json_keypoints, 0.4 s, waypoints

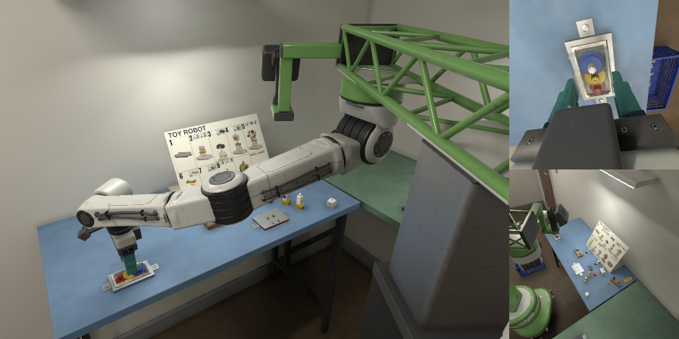R 300 625 53, 0 0 -100, -85 -52 0, 51. Base. Camera -423 299 733, 88 -4 -47, -4 -100 1
{"arm": {"points": [300.2, 624.9, 173.5, 330.6, 643.1, 53.4, 269.7, 606.0, 53.5]}, "base": [0.0, 0.0, 0.000]}

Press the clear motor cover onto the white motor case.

{"arm": {"points": [300.3, 624.6, 166.6, 326.4, 640.5, 46.5, 273.7, 608.4, 46.6]}}
